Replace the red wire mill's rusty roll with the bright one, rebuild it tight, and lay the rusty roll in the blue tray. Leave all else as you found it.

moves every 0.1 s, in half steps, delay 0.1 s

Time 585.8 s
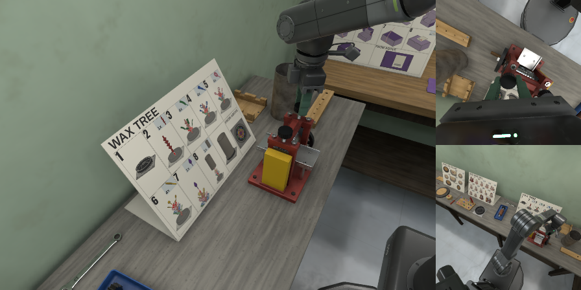C544 R550605389500600500479500402032e580494319

R502500498500618498500
R502500498500618498500
R502500498500618500500
R502500498500618500500
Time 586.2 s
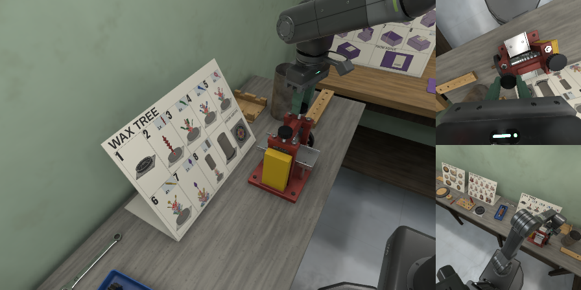C544 R550605389500600500412500453032e581494319

R502500498500618500500
R502500498500618500500
R502500498500618500500
R502500498500618500500
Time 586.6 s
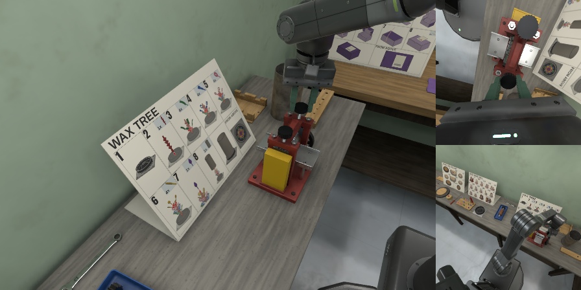C544 R550605389500600500407500538032e581494319

R500500498500618500500
R500500498500618500500
R500500498500618500500
R500500498500618500500
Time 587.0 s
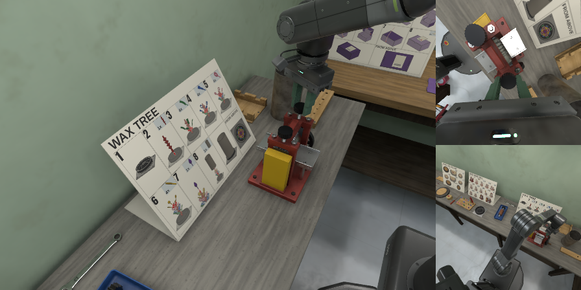C544 R550605389500600500470500595032e580494319

R500500498500618500500
R500500498500618502500
R500500498500610502500
R500500498500568500500
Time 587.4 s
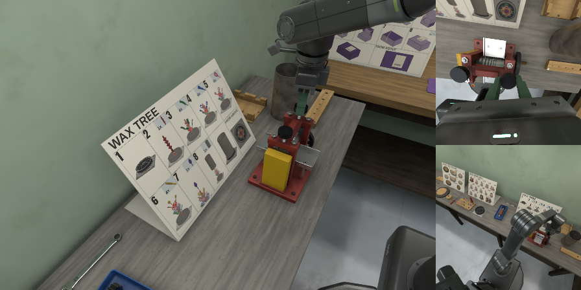C544 R550605389500600500552500586032e581494319

R500500498500526500500
hold
hold
R500502498500500500511
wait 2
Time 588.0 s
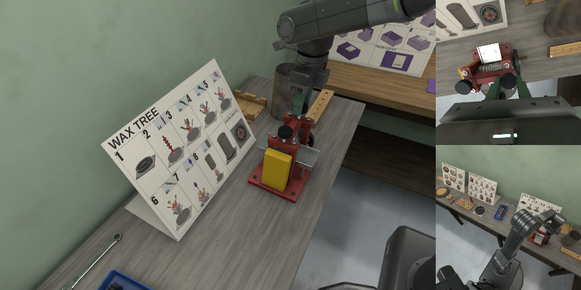C544 R550605389500600500561500579032e580494319

hold
R502498500500490500500
R502498498500450500500
R502498498500408502500
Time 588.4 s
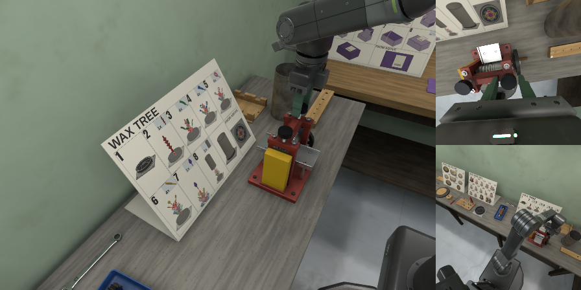C544 R550605389500600500556500583043e580495319

R500498498500388502500
R500498498500384500500
R500500498500382500500
R502500498500382500500
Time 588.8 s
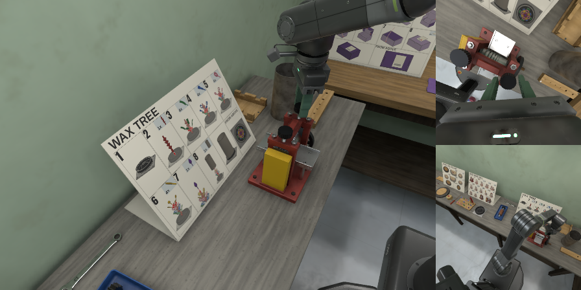C544 R550605389500600500477500597043e580495319

R502498498500382500500
R502498498500382500500
R500498498500382500500
R500500498500382500500
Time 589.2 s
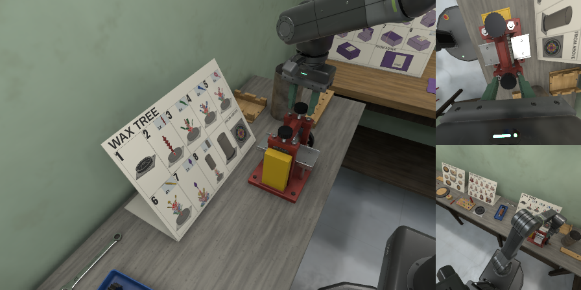C544 R550605389500600499411500545043e580495319

R500498498500382500500
R502498498500382500500
R502498498500384500500
R502500498500384500500
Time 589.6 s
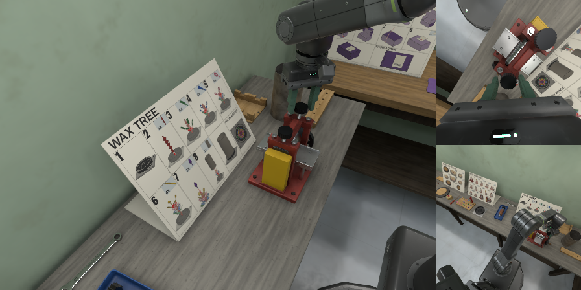C544 R550605389501600500405500470043e580495319

R500500498500382500500
R500498498500382500500
R500498498500382500500
R502498498500382500500
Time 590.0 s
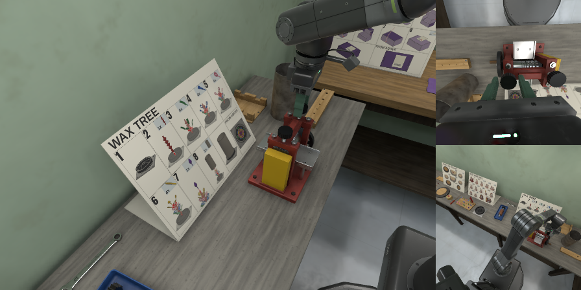C544 R550605389501600500471500404043e580495319

R502498498500382500500
R500498498500384500500
R500500498500384500500
R500500498500382502500
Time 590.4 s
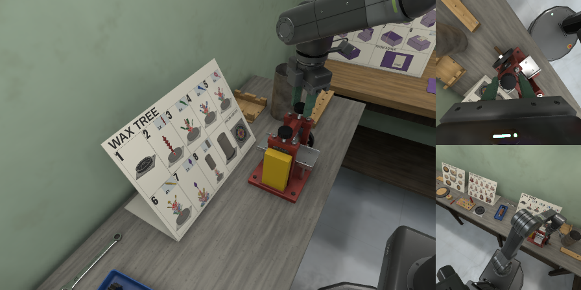C544 R550605389501600500555500416043e580495319

R502498498500382502500
R502498498500390500500
R500498498500430500500
hold
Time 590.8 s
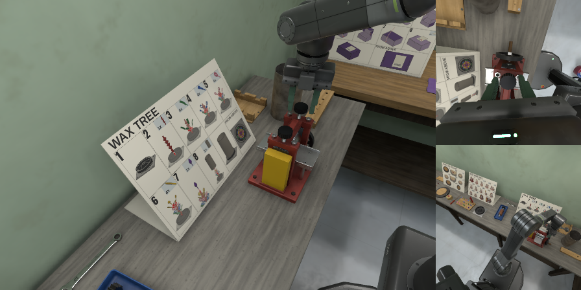C544 R550605389500600500598500482043e580495319

hold
R502500498502500500500
hold
R502498498500500500500
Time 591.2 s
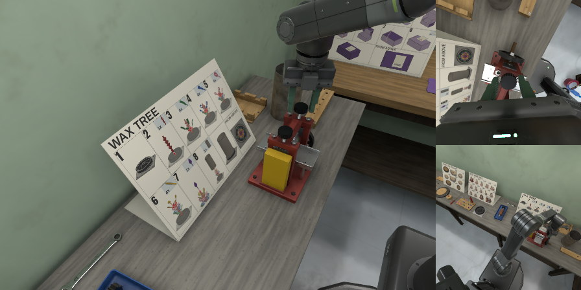C544 R550605389500600501599500487043e580494319

hold
hold
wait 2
R500498498500500500480
hold
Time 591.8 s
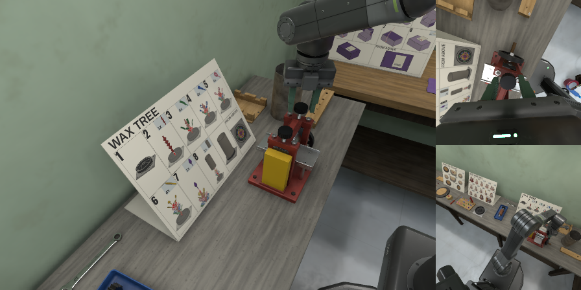C544 R550605389500600500599500487043e580494319

hold
hold
hold
hold
R502500498500526500500
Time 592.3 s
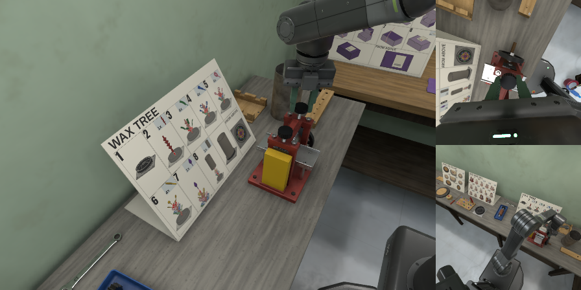C544 R550605389500600500599500487032e580495319

R502500498500572500500
R502500498500606500500
R500500498500616500500
R500500498500618500500
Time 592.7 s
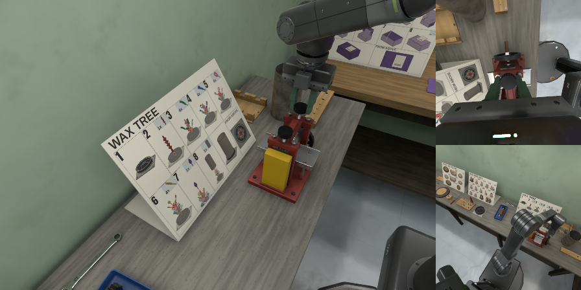C544 R550605389500600500577500436032e580495319

R500500498500618500500
R500500498500618500500
R500500498500618500500
R500500498500618500500
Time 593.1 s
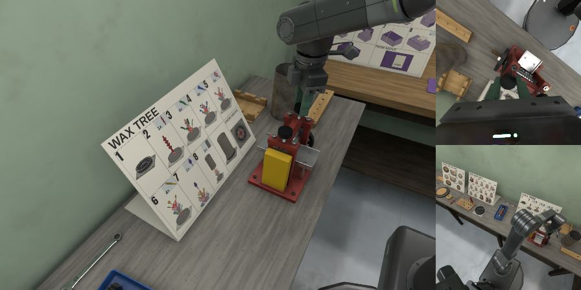C544 R550605389500600500489500401032e580495319

R500500498500618500500
R500500498500618500500
R500500500500618500500
R500500500500618500500
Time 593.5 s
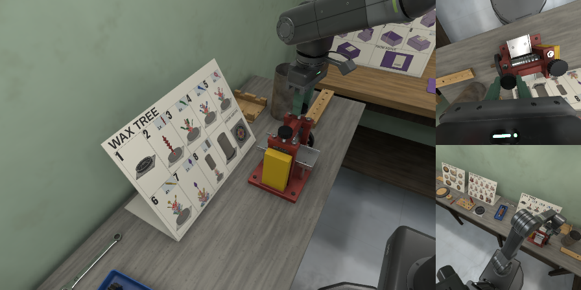C544 R550605389500600500417500444032e580495319

R500500500500618500500
R500500500500618500500
R502500500500618500500
R502500500500616500500
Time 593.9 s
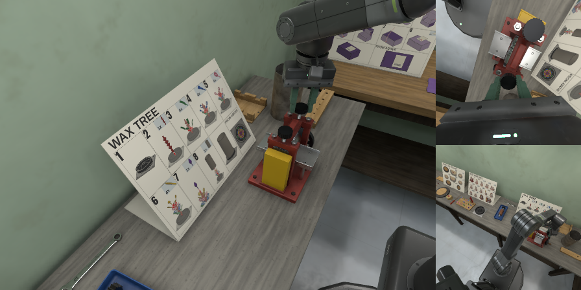C544 R550605389500600500404500528032e580495319

R502500500500616500500
R502500500500618500500
R502500500500618500500
R502500500500618500500
